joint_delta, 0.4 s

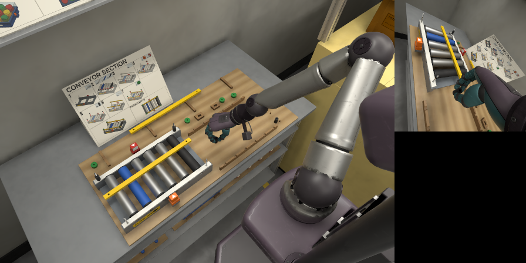R joints 63 53 52 124 -1 5 -76, 443 1 181, 4 4 -100, 68 73 6, 6, tips 15 36 124, 24 56 125, 6 57 125, -10 43 56, -22 42 51. Torso joints 878. Base. Camera 8 420 1130, 44 -33 -83, -61 -79 -1

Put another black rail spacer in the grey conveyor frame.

R429504515526474510489494t500512496i498493497m500495498r500500500l501500501 B500500500
